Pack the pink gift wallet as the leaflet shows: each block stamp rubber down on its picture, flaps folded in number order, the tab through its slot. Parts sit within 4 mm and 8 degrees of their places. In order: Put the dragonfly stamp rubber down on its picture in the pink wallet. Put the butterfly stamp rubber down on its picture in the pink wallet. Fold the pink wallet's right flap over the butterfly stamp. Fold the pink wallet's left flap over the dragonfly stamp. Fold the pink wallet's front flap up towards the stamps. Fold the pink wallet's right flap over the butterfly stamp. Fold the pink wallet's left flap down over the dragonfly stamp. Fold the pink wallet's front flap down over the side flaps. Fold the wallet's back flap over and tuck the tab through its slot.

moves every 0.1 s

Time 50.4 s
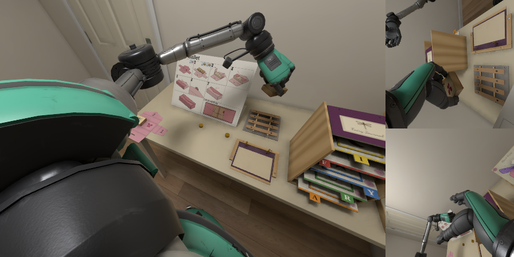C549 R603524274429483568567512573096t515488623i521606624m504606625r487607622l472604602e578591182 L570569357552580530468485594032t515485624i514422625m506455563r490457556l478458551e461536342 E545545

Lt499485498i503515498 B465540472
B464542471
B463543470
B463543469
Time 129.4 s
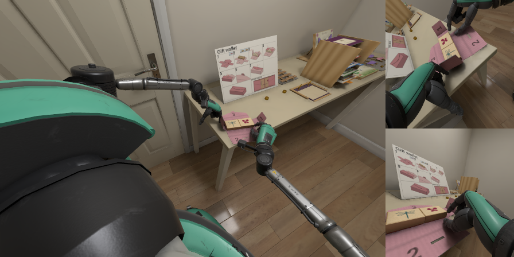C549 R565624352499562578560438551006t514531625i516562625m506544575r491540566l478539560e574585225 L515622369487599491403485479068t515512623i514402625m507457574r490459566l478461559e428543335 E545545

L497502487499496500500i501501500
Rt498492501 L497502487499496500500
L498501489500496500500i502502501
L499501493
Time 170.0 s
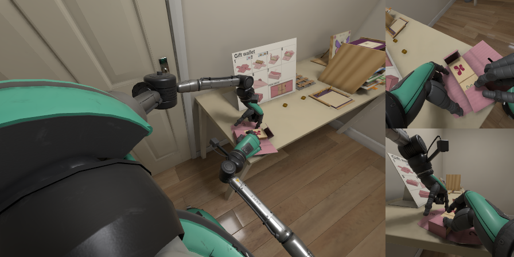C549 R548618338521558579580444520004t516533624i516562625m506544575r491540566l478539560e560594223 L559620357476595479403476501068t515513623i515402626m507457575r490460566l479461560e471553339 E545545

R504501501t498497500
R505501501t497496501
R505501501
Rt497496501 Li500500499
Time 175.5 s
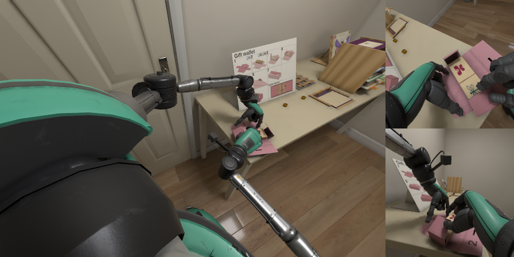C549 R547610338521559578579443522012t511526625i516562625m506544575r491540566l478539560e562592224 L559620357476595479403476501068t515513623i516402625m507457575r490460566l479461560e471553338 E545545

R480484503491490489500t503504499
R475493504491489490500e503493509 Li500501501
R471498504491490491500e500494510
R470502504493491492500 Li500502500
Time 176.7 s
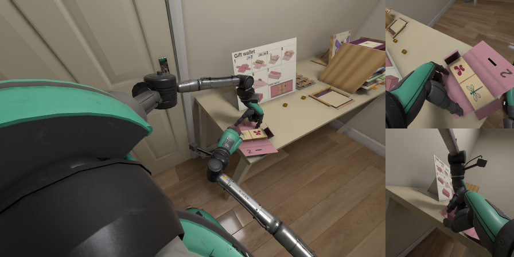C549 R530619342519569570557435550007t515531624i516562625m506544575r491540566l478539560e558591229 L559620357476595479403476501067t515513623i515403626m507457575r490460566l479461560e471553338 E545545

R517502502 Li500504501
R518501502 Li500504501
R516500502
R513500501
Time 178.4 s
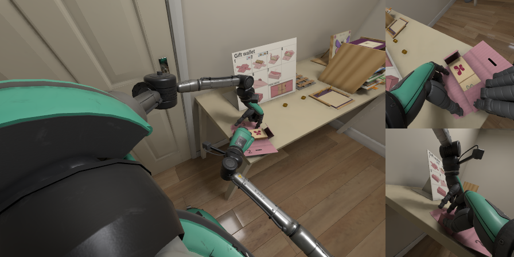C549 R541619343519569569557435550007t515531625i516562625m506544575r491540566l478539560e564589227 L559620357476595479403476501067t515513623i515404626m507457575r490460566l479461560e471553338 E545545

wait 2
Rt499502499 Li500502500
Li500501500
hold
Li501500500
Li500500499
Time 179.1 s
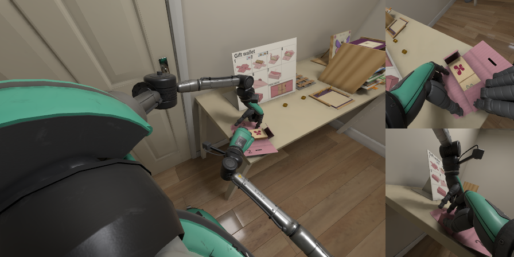C549 R541619343519569569557435550006t515531624i516562625m506544575r491540566l478539560e564589227 L559620357476595479403476501067t515513623i515403626m507457575r490460566l479461560e471553338 E545545

hold
hold
Li500501501
hold
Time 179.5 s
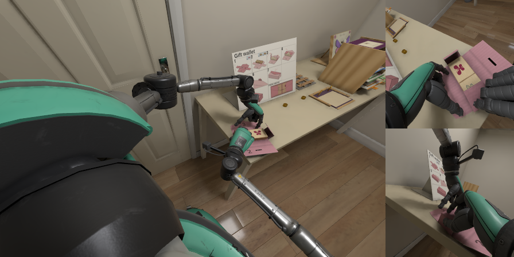C549 R541619343519569569557435550006t515531624i516562625m506544575r491540566l478539560e564589227 L559620357476595479403476501068t515513623i516403625m507457575r490460566l479461560e471553338 E545545

Li500503501
R501500501
R502500501
R503500501
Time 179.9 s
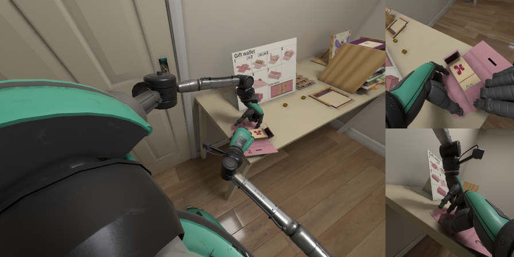C549 R541619343519569569557435550006t515531624i516562625m506544575r491540566l478539560e564589227 L559620357476595479403476501067t515513623i516403626m507457575r490460566l479461560e471553338 E545545

hold
R502500500
hold
hold
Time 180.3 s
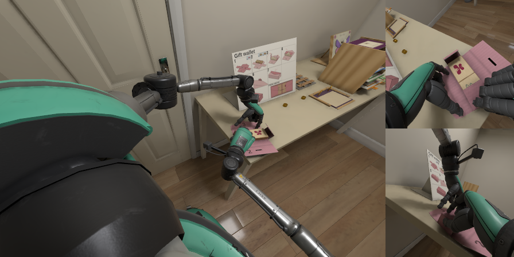C549 R542619343519570569557435550007t515531624i516562625m506544575r491540566l478539560e565589226 L559620357476595479403476501067t515513623i516403626m507457575r490460566l479461560e471553338 E545545

Li499503501
hold
Rt498503500 Li499504501
R501500501
Li500503500
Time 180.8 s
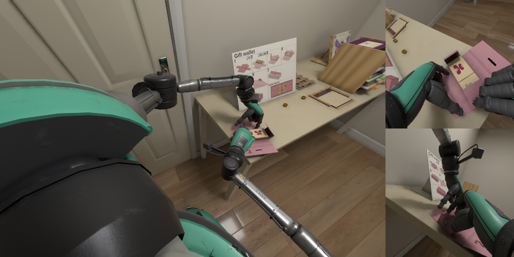C549 R542619343519569569557435550006t515531625i516562625m506544575r491540566l478539560e565589227 L559620357476595479403476501067t515513623i515404626m507457575r490460566l479461560e471553338 E545545

Rt498503499 Li500502500
hold
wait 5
Rt499503499 Li500502501
hold
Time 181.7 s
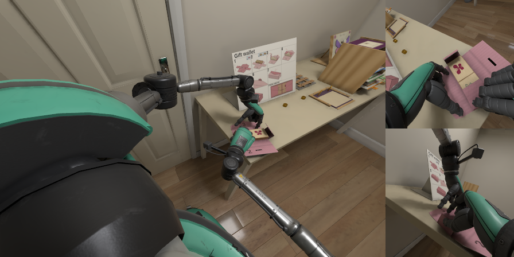C549 R542619343518570569558435550006t515531625i516562625m506544575r491540566l478539560e565589227 L559620357476595479403476501067t515513623i515403626m507457575r490460566l479461560e471553338 E545545

hold
hold
Rt499503499 Li500501500
Li500500499
Li500499499
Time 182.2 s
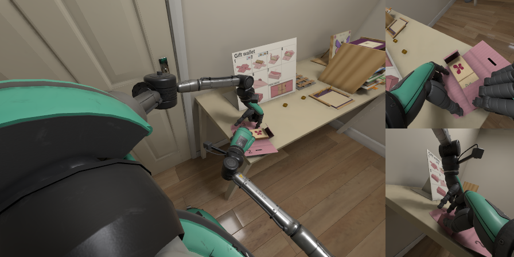C549 R542619343519570569557435550006t515532624i516562625m506544575r491540566l478539560e565589227 L559620357476595479403476501068t515513623i515403626m507457575r490460566l479461560e471553338 E545545

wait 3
Li500501500
Li500501501
Li500502501
hold
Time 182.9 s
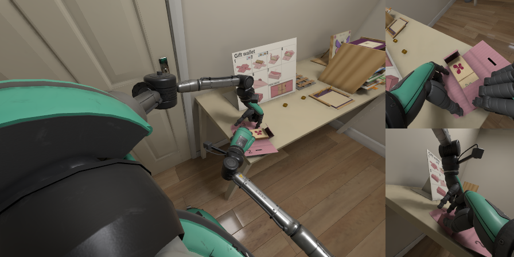C549 R542619343519570569557435550006t515532624i516562625m506544575r491540566l478539560e565589227 L559620357476595479403476501067t515513623i515403626m507457575r490460566l479461560e471553338 E545545

hold
hold
Rt498502499
hold
Li500501500
Li501500500
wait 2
R496500499 Li500500499
R492500498t499502500 Li499500500
R486499496
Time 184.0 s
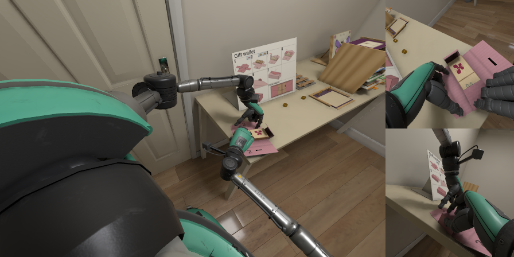C549 R540619343519569569557435550005t514533623i516562625m506544575r491540566l478539560e564590227 L559620357476595479403476501068t515513623i516403625m507457575r490460566l479461560e471553338 E545545

R484499495t501499501
R486498495t501498501 Li500501500
R492496495
R496491495e504498500 Li500501500
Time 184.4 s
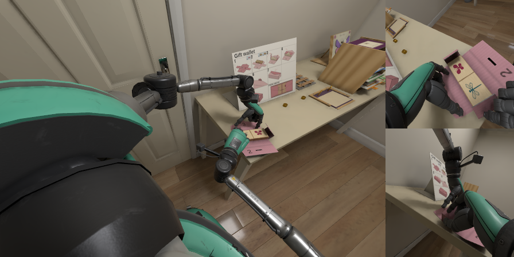C549 R535618341519569570557435550006t515532625i516562626m506544575r491540566l478539560e562591226 L559620357476595479403476501068t515513623i516403626m507457575r490460566l479461560e471553338 E545545

R499489495
R504488497
R509490498
R512493499501501501500
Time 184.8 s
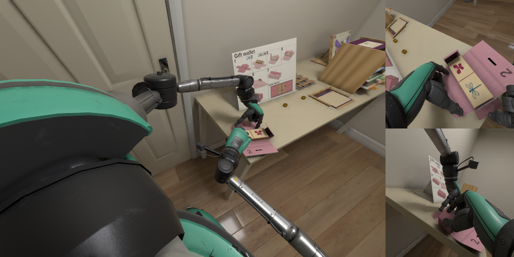C549 R536614339519569569557435550006t515531625i516562626m506544575r491540566l478539560e565590226 L559620357476595479403476501068t515513623i516403626m507457575r490460566l479461560e471553338 E545545

R513496500502502503500
R513500500503504504500
R513501500504505505500
R512503500505506506500 Li499502500
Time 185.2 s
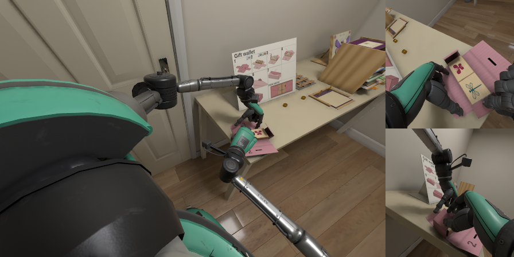C549 R541613339519568571563436544006t515531625i516562625m506544575r491540566l478539560e566590224 L559620357476595479403476501068t515513623i516403626m507457575r490460566l479461560e471553338 E545545

R512503500507507507500
R510504500508509508500
R509505499508509508500 Li500502501
R507507499507509508500 Li500502501
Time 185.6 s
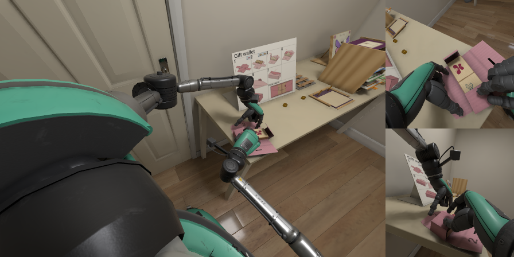C549 R545614339520563575572439532006t515531625i516562626m506544575r491540566l478539560e563592223 L559620357476595479403476501067t515513623i515403625m507457575r490460566l479461560e471553339 E545545

R506508499507508508500 Li500503501
R504507499506507507500
R503507500504505504500e495501503
R502507500 Li500502500
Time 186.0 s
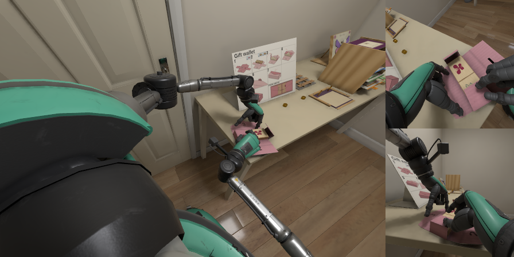C549 R547617338522557579581444518005t515532625i516562626m506544575r491540566l478539560e559594223 L559620357476595479403476501067t515513623i515404626m507457575r490460566l479461560e471553339 E545545

R501506500500501501500t500499500
Li500501500
R501503501t499496500
Rt498494501
hold
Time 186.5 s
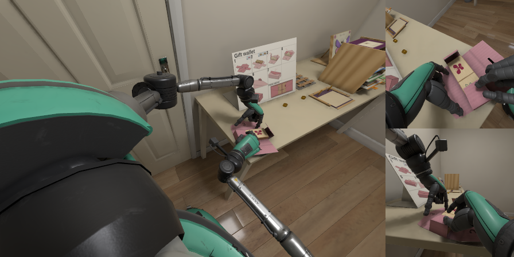C549 R548618338522557579582445517003t517535623i516562626m506544575r491540566l478539560e559594224 L559620357476595479403476501068t515513623i515403626m507457575r490460566l479461560e471553339 E545545

Rt497493501
Rt497492501 Li500502501
Rt496492502
Rt496491502
hold
Rt496490502 Li501501500
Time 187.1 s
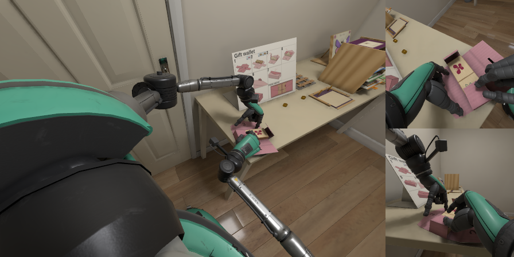C549 R548617338522557579582445517004t516534624i516562626m506544575r491540566l478539560e559594224 L559620357476595479403476501067t515513623i515404626m507457575r490460566l479461560e471553339 E545545

Rt495490502 Li501500499
Li501499499
Rt495489502
hold
Rt495489501
Rt495488501 Li500501501
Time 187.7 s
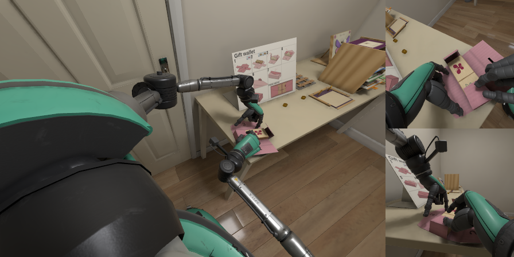C549 R548617338522557579582445517004t516533624i516562626m506544575r491540566l478539560e559594224 L559620357476595479403476501068t515513623i516403625m507457575r490460566l479461560e471553339 E545545

Li500502501
Rt494488502 Li500503501
Rt494488502
hold
Rt494487502 Li500502500
hold
hold
Rt494487501
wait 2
Li500503501
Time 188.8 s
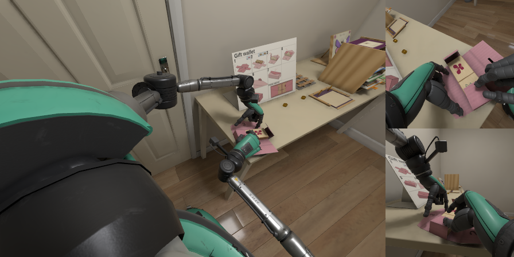C549 R548617338522557579582445517005t515532624i516562626m506544575r491540566l478539560e559593224 L559620357476595479403476501067t515513623i515403626m507457575r490460566l479461560e471553339 E545545

Rt493486501
Li500504501
hold
R499505500
hold
Rt493486502
hold
hold
Li501503501
hold
Rt493485501
Li500502500
Li500501500
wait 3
Li500501500
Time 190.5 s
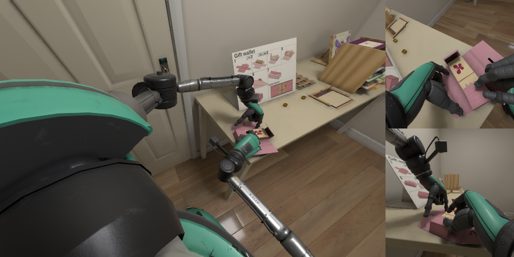C549 R548617338522557579582445516006t515532624i516562626m506544575r491540566l478539560e559593224 L559620357476595479403476501067t515513623i515403626m507457575r490460566l479461560e471553339 E545545

hold
hold
Rt493484501
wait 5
Rt493485502
hold
Li500502501
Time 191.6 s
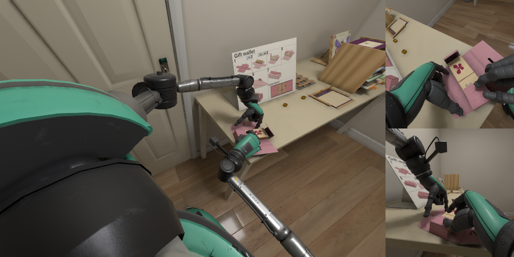C549 R548617338522557579582445516006t515531624i516562626m506544575r491540566l478539560e559593224 L559620357476595479403476501067t515513623i515403626m507457575r490460566l479461560e471553339 E545545

hold
hold
Li501502500
Li501501500
Li501500500
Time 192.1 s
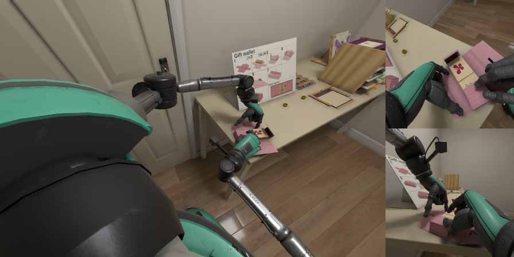C549 R548617338522557579582445516006t515532625i516562626m506544575r491540566l478539560e559593224 L559620357476595479403476501067t515513623i516403626m507457575r490460566l479461560e471553339 E545545

Rt493484501
hold
Li500499500
hold
Li500499499
Li500498499
hold
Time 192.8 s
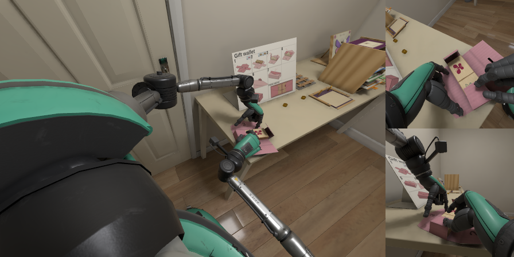C549 R548617338522557579582445516006t515532624i516562626m506544575r491540566l478539560e559593224 L559620357476595479403476501068t515513623i516403626m507457575r490460566l479461560e471553339 E545545

hold
R499507500
L499502501
L500497503i500499500
L502491505
L505485505499499500500i499498500
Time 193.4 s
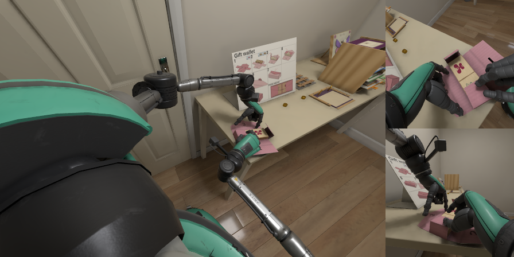C549 R548617338522557579582445516006t515532624i516562626m506544575r491540566l478539560e559593224 L558619358475595479403475501068t515513623i516401625m507457575r490460566l479461560e472552339 E545545

L507483505498498498500i499494499
L511485504496497496500i500494498
L515486504494496494500
L517489502493495493500
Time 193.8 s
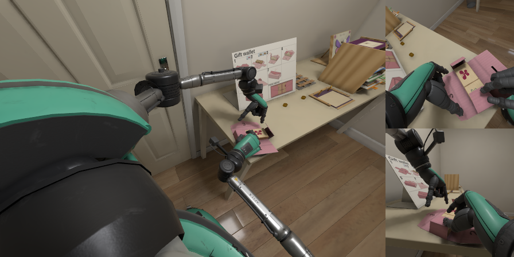C549 R548617338522557579582445516006t515532624i516562626m506544575r491540566l478539560e559593224 L562613359480595475402479499070t515513623i515398625m507457575r490460566l479461560e474551338 E545545

L516491500493495493500
Rt492483501 L514494495494495494500
L510496491495496495500
L505499487496497496500e492501501
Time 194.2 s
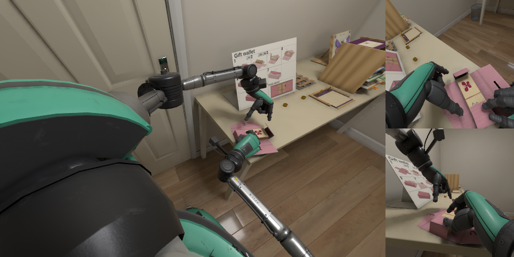C549 R548617338522557579582445517006t515532624i516562626m506544575r491540566l478539560e559594224 L569609357491593464401488493070t515513623i515399625m507457575r490460566l479461560e475553338 E545545

L502500487498498497500
L500500487
R499507500 L500501490499500499500
hold
